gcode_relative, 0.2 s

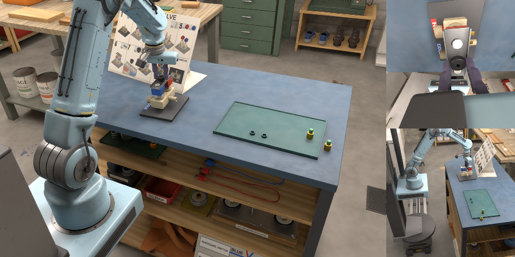R 560 41 135, -1 -1 -100, 22 -98 0, 26. Base. Camera -338 -541 675, 72 36 -59, 43 -90 -3

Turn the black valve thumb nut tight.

G91 G1 X4.6 Y0.0 Z-0.1 A-0.4 B-0.5 C-24.3 S0.0
